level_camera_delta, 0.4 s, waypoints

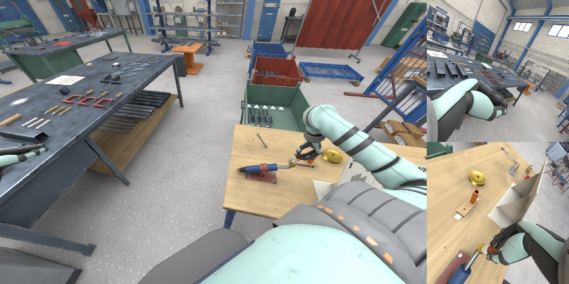R 368 473 376, -35 93 13, 87 37 -33, 10, tips 13 27 106, 20 50 105, 6 50 106. L -477 300 259, 50 31 81, 85 0 -53, 0, tips 12 -34 104, 20 -40 105, 5 -41 105. Base. Head -29 46. Camera 681, 0 72 69, 100 0 0

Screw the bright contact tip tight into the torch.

R501500500500500500490t500502498i500493500m500493499 L501500500500500500500t500496499i500500500m500501499 B500500500 E500499
